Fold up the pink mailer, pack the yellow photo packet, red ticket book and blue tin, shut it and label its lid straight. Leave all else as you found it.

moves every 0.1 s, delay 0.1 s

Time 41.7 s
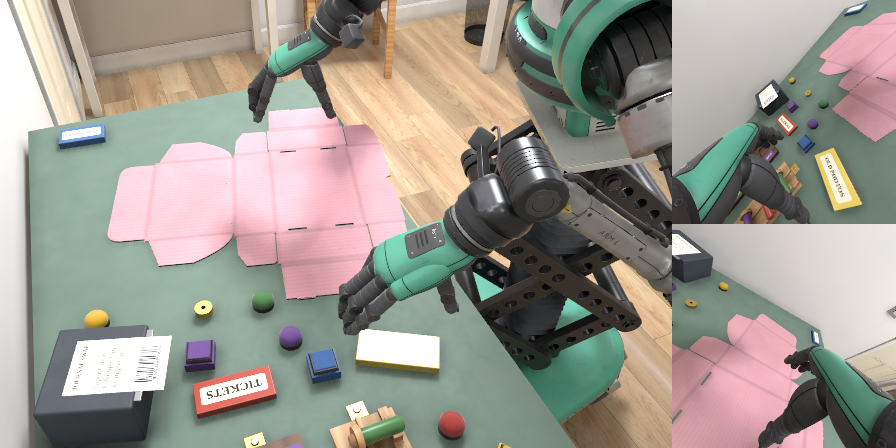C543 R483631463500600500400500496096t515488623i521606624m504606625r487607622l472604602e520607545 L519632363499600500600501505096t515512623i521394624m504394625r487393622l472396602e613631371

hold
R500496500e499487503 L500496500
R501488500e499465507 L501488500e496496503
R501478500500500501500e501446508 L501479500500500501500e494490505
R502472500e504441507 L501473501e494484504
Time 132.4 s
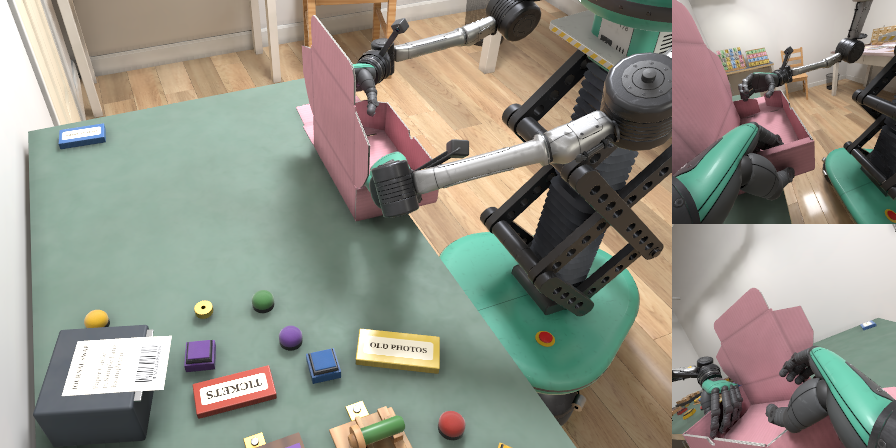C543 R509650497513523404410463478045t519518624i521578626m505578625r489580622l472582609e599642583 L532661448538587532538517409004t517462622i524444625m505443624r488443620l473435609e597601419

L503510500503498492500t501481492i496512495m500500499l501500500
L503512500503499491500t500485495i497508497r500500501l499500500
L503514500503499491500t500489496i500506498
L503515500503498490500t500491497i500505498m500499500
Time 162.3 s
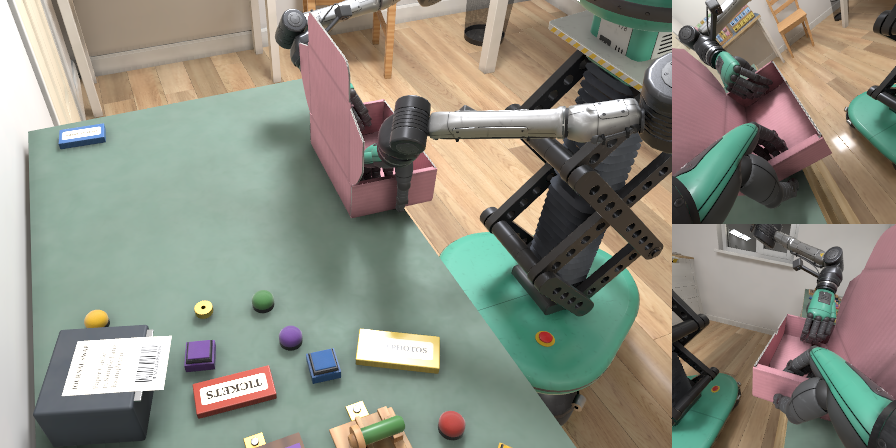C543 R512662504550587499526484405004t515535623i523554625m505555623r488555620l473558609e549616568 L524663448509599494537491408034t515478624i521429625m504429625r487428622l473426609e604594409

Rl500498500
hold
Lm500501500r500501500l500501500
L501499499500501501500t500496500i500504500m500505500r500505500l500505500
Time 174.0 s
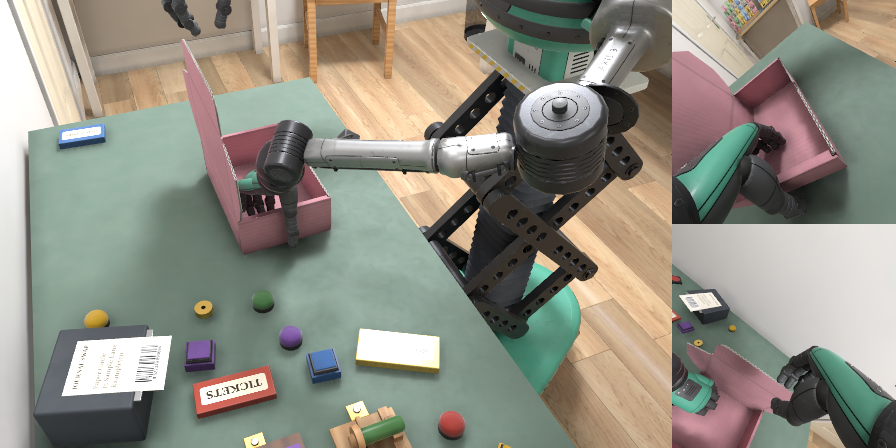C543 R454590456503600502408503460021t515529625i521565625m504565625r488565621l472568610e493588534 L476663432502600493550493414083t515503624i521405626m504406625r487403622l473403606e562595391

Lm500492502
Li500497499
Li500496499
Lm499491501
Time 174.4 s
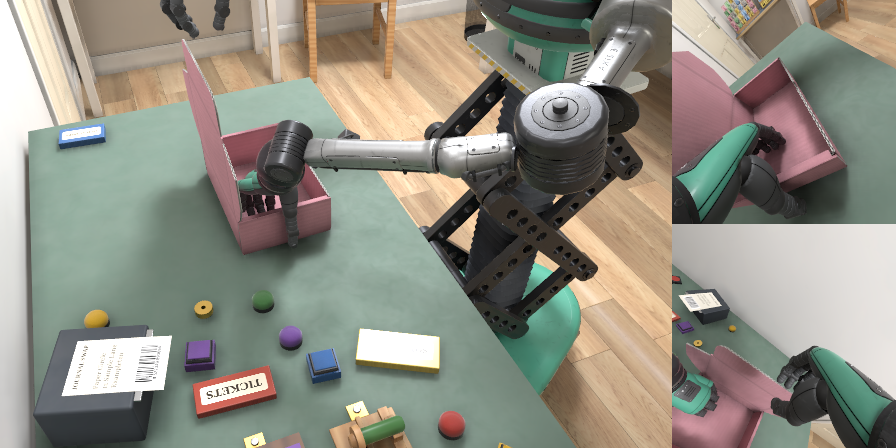C543 R454590456503600502408503460021t515529625i521565625m504565625r488565621l472568610e493588533 L476663432502600493550493414083t515503624i521404626m504406625r487403622l473403606e562595391

R493504497 Li500499500m499490502
R482511492499501501500e498493503 Li500501500
R477520489499501502500e499495503 Li500502500m499489502
R482527493e501506505 Lm499488502
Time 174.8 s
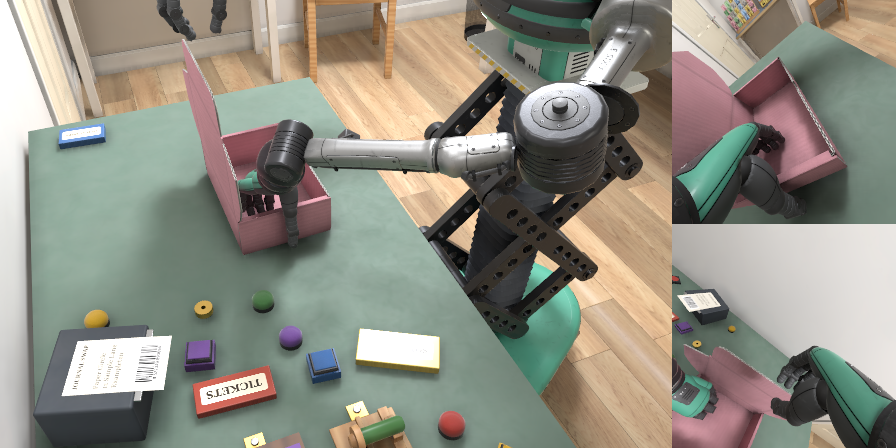C543 R450593454502600501408502461021t515529625i521565625m504565625r488565621l472568610e492586534 L476663432502600493550492414084t515503624i521402625m504406624r487403622l473403606e562594391

R492529497t500501500r500498500l500497499e502513505 Li500502500
R497522500t500506498i500498499m500498499 Li500502501m499487503
R498513500t500502500i500499500m500499500r500500501l500498500 Lt500500501i500502501m499487502
Rt500503499r500499500 Lm499486502
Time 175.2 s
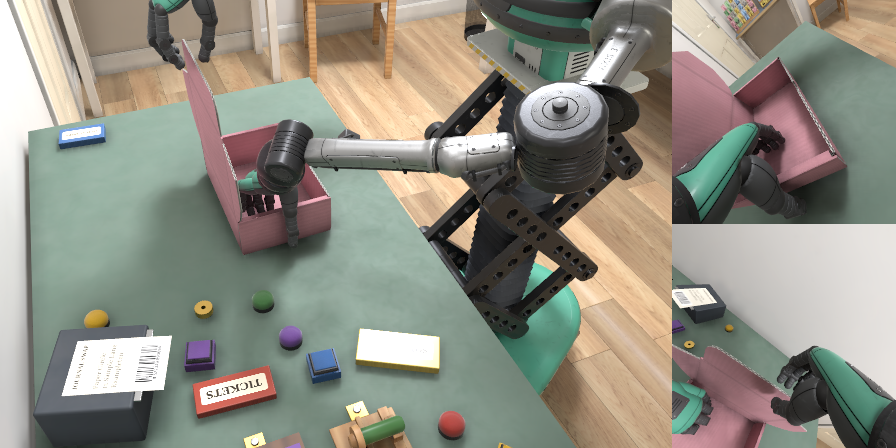C543 R448602453501600501408501461017t515532624i521564625m504564625r488564621l472565609e493590535 L476663432502600493550493414083t515503624i521403625m504406625r487403622l473403606e562594391

Rt501509497i500496499m500498499r500499500 L503517499
R497501499t500499500i500500501m500499500l500498500 Lt500499500m498485502
Rt499500501i500497500m500496500r500495500l500496500
Ri500497501 Lm498485501
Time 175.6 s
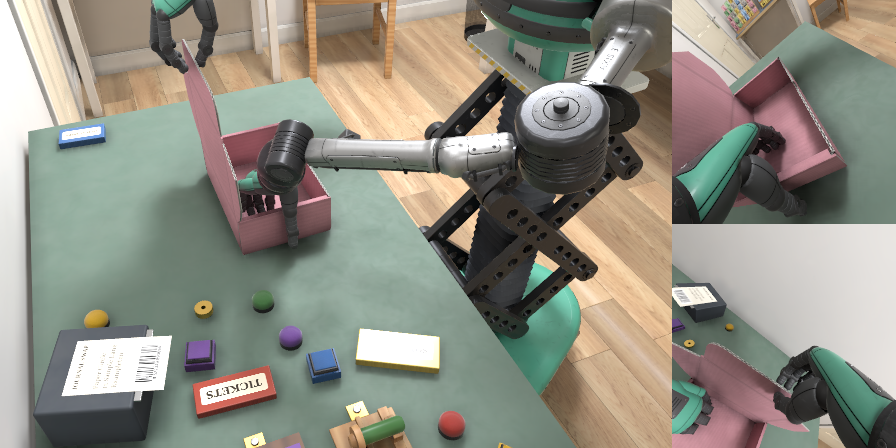C543 R448603453501600501408501461013t516535623i521563625m504563625r488563621l472564609e493591535 L476663432502600493550493414084t515503625i521404626m504405625r487403622l473403606e562594390

Rt500499500i500498500m499500500r500497500 Li500499500
Rt501510497i499494498m500498499
Rt500501500i500498499m499500500 Lm498484501
Rt501508498i500495499m500497499 Lt500499499m498484500
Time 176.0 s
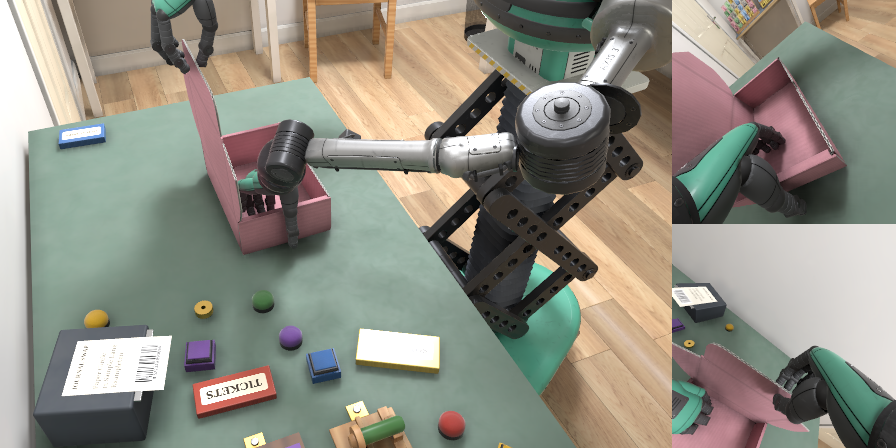C543 R448603453501600501408501461005t516538623i521557624m504560625r488559621l472561609e493591535 L476663432502600493550493414084t515503625i521403626m504405625r487403622l473403606e562594390

Rt501514495i500492498m500496499
Rt502517493i499491497m501495498r500495500l500495500 Lm498483500
Rt502518492i499489495m501495498 Lt500501500
R497502499499500500500t502517492i499488495m500496498
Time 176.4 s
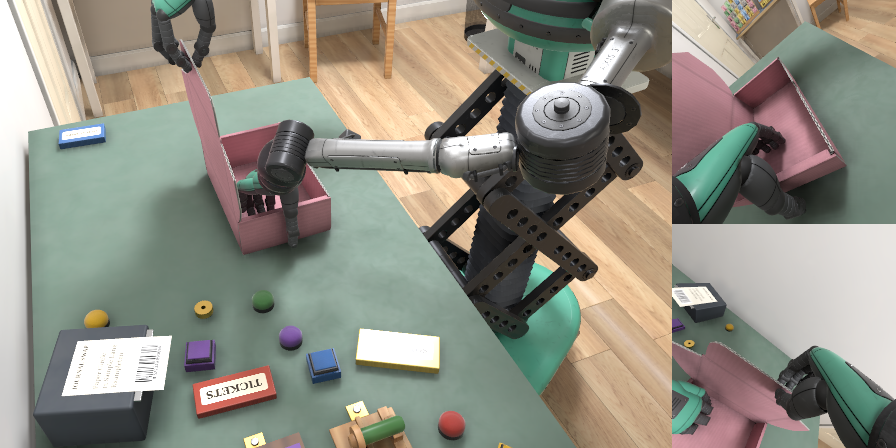C543 R448603453501600501408501461000t516543622i521556624m504557624r487557622l472559610e493591535 L476663432502600493550493414083t515502624i521403626m504405625r487403622l473403606e562594390

R493503498497500506500t502518491i500487494m500495498r501496498l500498500
R488504496495500513500i500487495r501496498l500498500
R485505494493500517500l500498499
R484507494492500518500t502519492r500497499l501497499 Lm498483500
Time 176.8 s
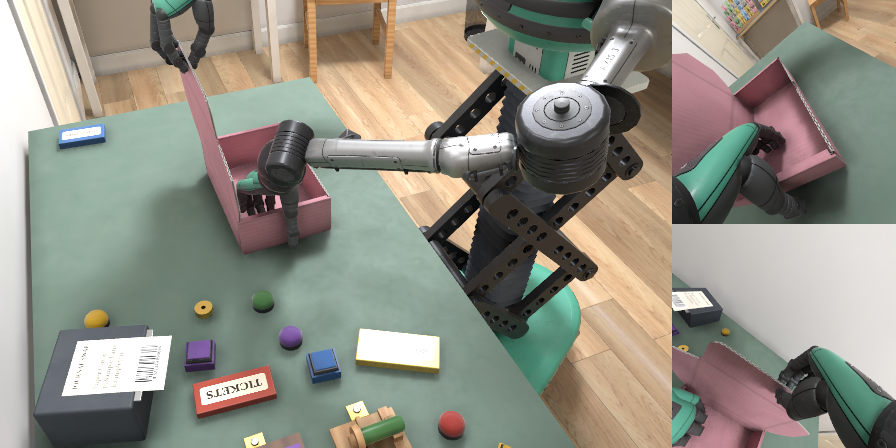C543 R445603452489599496409488461000t516543622i522555624m504556624r488556622l472557610e493594539 L476663432502600492550493414084t515503624i521403626m504405625r487403622l473403606e562594390

R487509495492501518500
R490511497492501518500
R492513498492501518500 Lm498483500
R493516498492501518500r501495498 Li500501499m498483500
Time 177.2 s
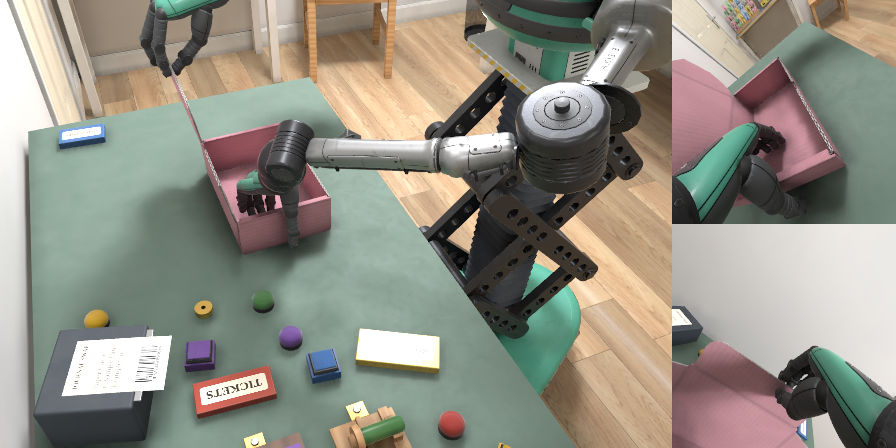C543 R441604450464592485416461463000t516543622i522555625m504557624r487557622l472559610e495600545 L476663432502600492550493414084t515503624i521403626m504404625r487403622l473403606e562594390

R495518499492501517500
R498520500492501517500t502517492i498485493m500494497r501493497 Lm498483500
R500523501492501517500e511519515
R501525501491501517500t503518491i498486494r500494497l501495499
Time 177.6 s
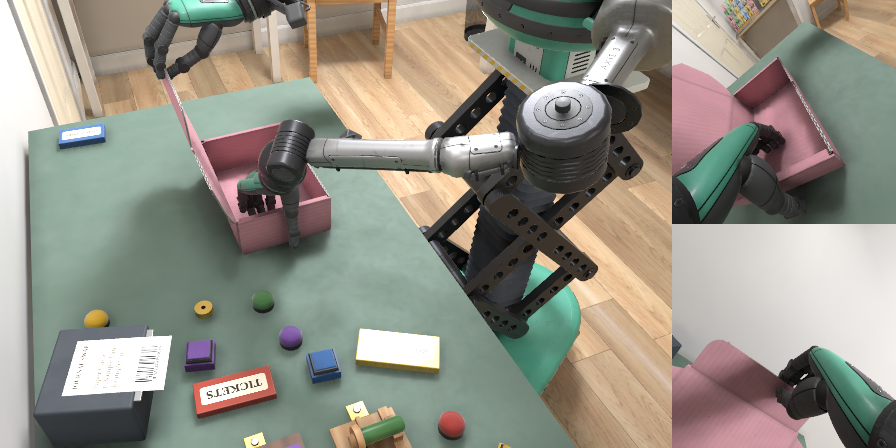C543 R440606450441577476429436469000t515545621i521557625m504558625r488558623l472560610e498607551 L477663432502600492550492414084t515503624i521404625m504404625r487403622l473403606e562594390

R501526501491500516500
R501525502491500516500
R501523502491501517500 Li500500501
R501523502491501517500
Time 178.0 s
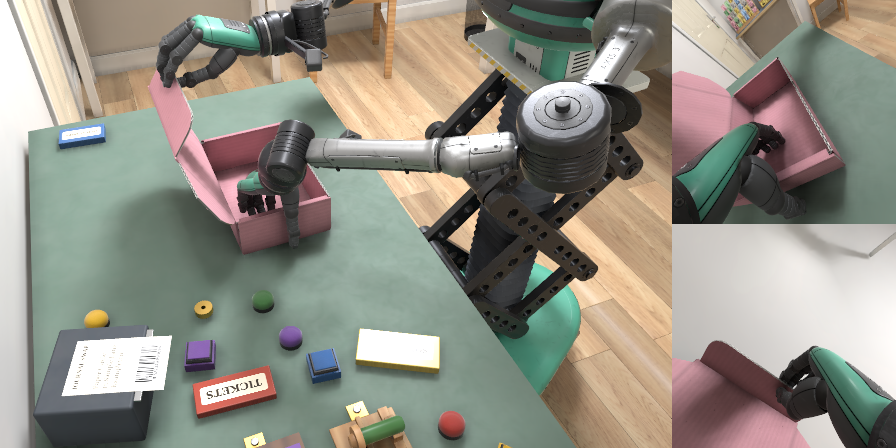C543 R441611450424557468448418477000t515544621i520556625m504557624r487557622l472559610e504615555 L477663432502600492550492414084t515503624i521404625m504404625r487403622l473403606e562594390

R501523502491500517500r501496499l500497499e511514500
R501523502492500517500e508511497 Lm499484501
R500526501492500517500e508510492
R499529500492500516500e508510486
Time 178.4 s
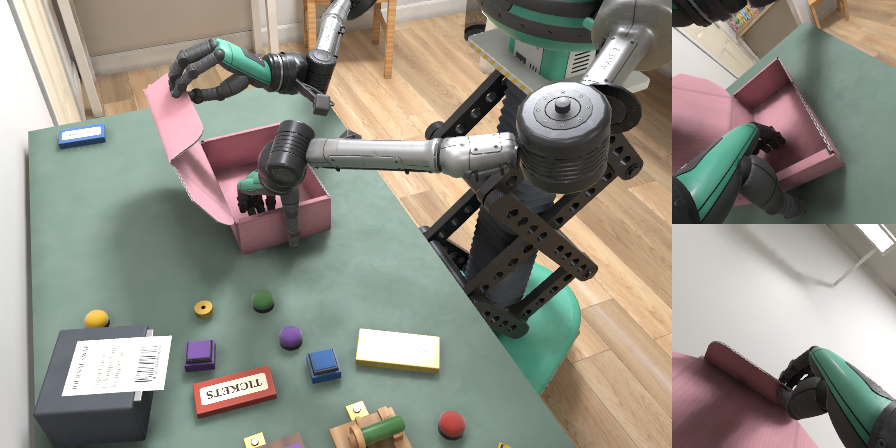C543 R443617451413532464471405487000t515544621i520556625m504557624r487557622l472557609e508619555 L477663432502600492550493414084t515503624i521404626m504404625r487403622l473403606e562594390

R498524500494500511500t503520490m501494498
R497514499497500505500
Lm499483500
hold
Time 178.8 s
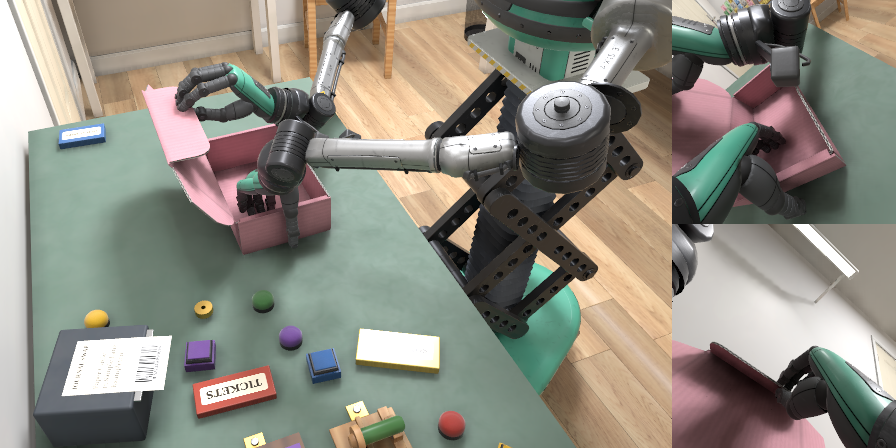C543 R443623451409516462485401493000t515543622i520556625m505557624r487557622l472556609e509621552 L476663432502600492550492414084t515503624i521404626m504404625r487403622l473403606e562594391

R497502499500500500500 Li500499499
hold
hold
hold
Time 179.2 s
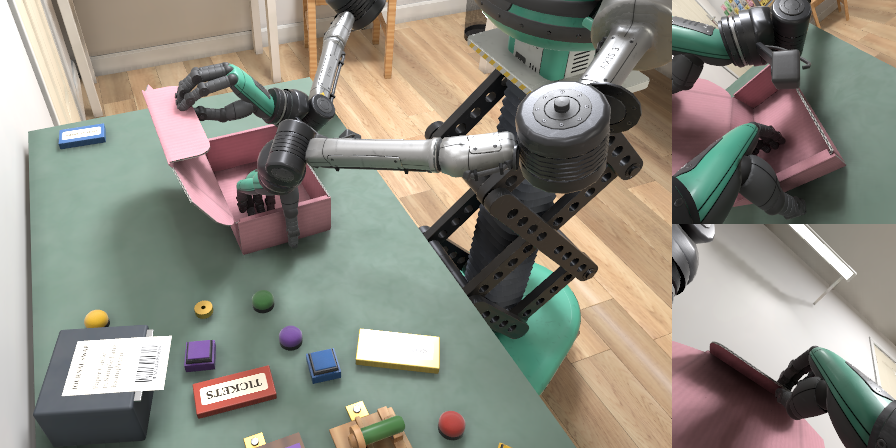C543 R443622451409515462486401493000t515543622i520556625m505557624r487557622l472555609e509621551 L476663432502600492550492414084t515503624i521403625m504404625r487403622l473403606e562594391

Rt503520490i500487495m500495498r500497499l500499500 Lm498483500
Rt501510496i500494498m500498499r500499500 Li500500501
Rt500499500i499500500m501500500r501500500l500501500
Ri500501500m500501500r500501500l500502500
R496504499t500499500i500501500m500502500r500502500l500503500 Li500501500
Rt500498500i500502500m500502500r500502500l500503500 Lm498483500
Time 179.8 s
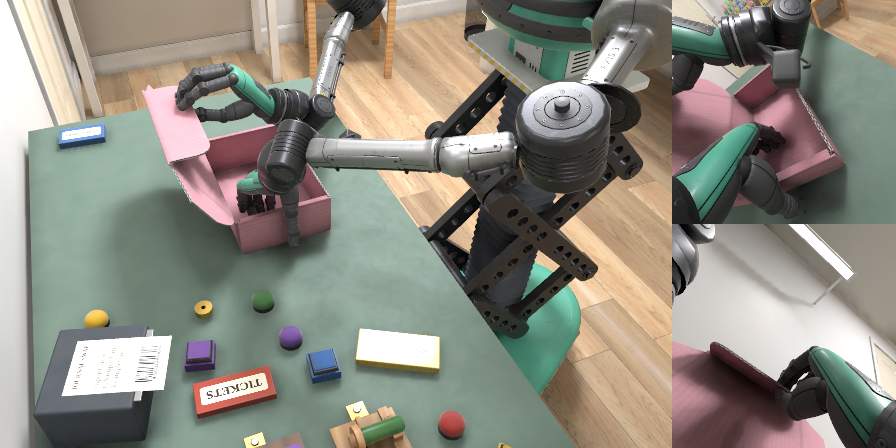C543 R443622451409515462486401493002t515542622i520559625m505559625r487558622l472557609e509621551 L476663432502600492550492414084t515503624i521403626m504404625r487403622l473403606e562594390

Rt500497500i500503500m500503500r500503500l500504500
Rt500497500i500503499m500503500r500503499
Rr500503499
hold
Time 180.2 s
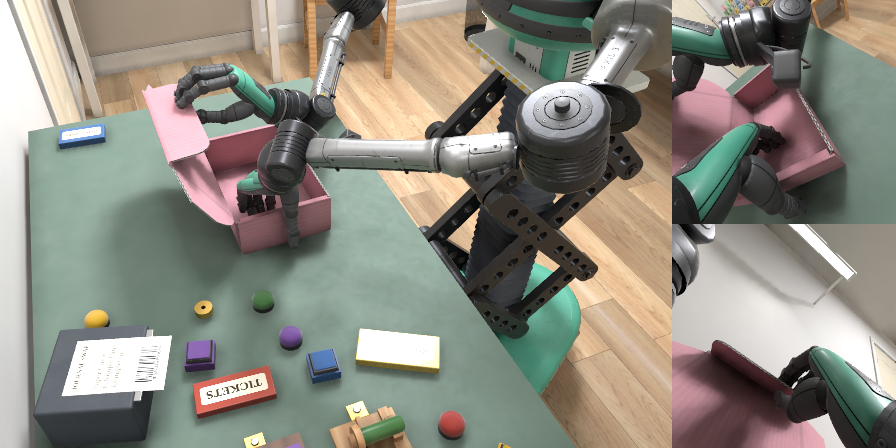C543 R443622451409516462486401493010t515539622i520563625m505563625r487563622l472561609e509621551 L476663432502600492550492414084t515503624i521404625m504404625r487403622l473403606e562594390

Rt500497500i500501500m500501499r500502500l500502500
R501501502501500495500t500492501i500503500m500504500r500504500l500506500
R508498507503500490500t500492502i501503500m499504500r500502500
R516493511506500485500t500491502i501505501m499506501r500504500l500509500
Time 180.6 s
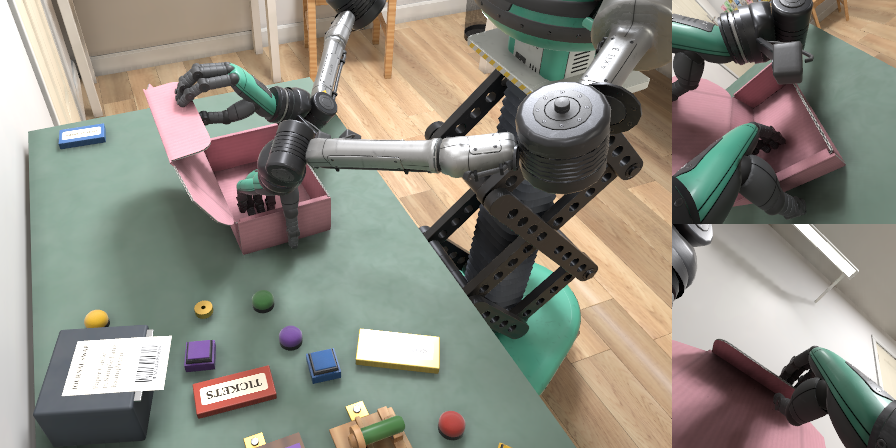C543 R446622452410522462480402492020t515532623i520567625m505568625r487567622l472566609e509621555 L476663432502600493550493414084t515503624i521404625m504404625r487403622l473403606e562594390

R521490513507500483500r500502500l500504500 Lm498483500
R521489513508500482500t500494500i501505500m500505500r500504500l500504500
R518493513508500482500t500496500m500501500e499494519
R513496511509499482500m500499500
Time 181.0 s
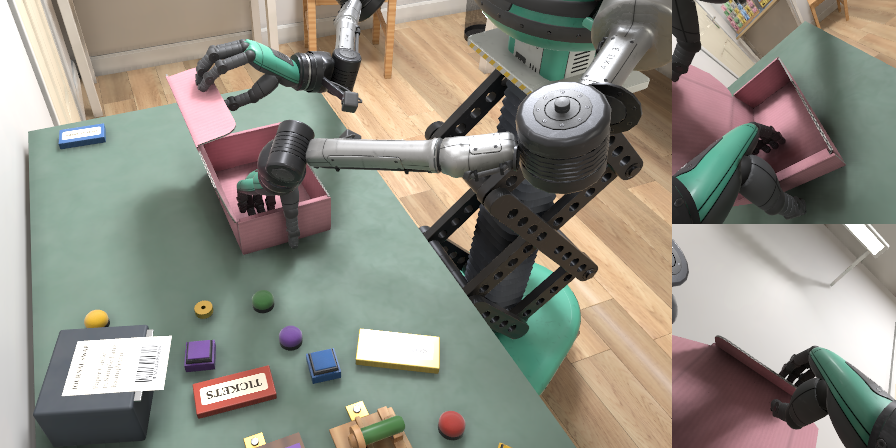C543 R455618457419546465457411482033t515525624i522573625m504573625r487572622l473572609e511621564 L476663432502600492550493414084t515503624i521404625m504404625r487403622l473403606e562594390

R509500508509498482500t500498500i500501500m500499500r500501499l500502500
R507502507509497482500t500498500i499499500
R506504507509497482500i499498500r501500500
R504505507509497482500r500499500
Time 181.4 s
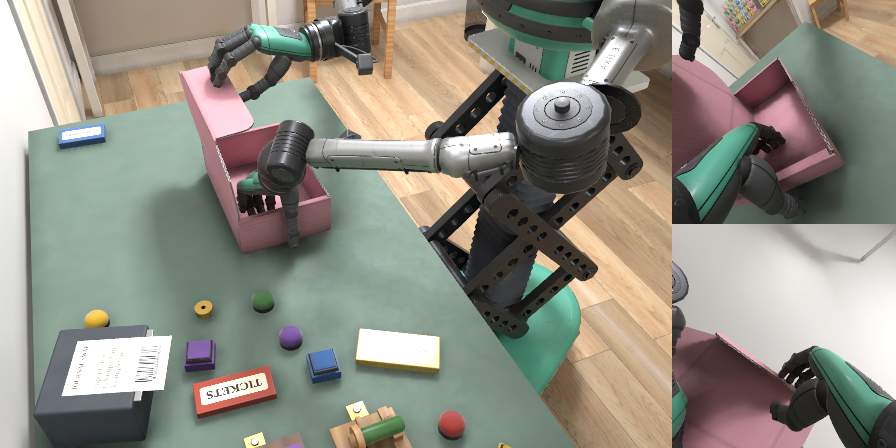C543 R461619461434569470439427469036t515523624i521574625m504574625r488573621l473574609e509617568 L476663432502600492550493414084t515503624i521404625m504404625r487403622l473403606e562594391

R504506507509497481500t500498500i500499500m500499500r500501500l500502500
R504505507509497481500e490488502
R505505506509497482500l500501500e490487500
R504506506509497482500
